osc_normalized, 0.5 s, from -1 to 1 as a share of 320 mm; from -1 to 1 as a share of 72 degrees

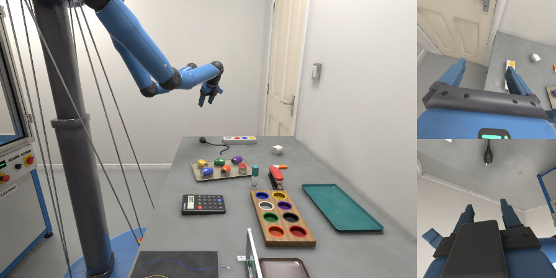R 518 220 255, -13 51 -85, -90 -43 -12, 62. L 656 380 304, 78 -13 -61, -18 -98 -2, 90. Base. Camera 185 -1046 461, 25 92 -31, 96 -27 -1

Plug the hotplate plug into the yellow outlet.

[-0.004, 0.022, 0.001, -0.005, 0.083, -0.121, -0.32, 0.018, -0.010, 0.007, 0.001, -0.012, 0.002, -0.91, 0.000, 0.000, 0.000]
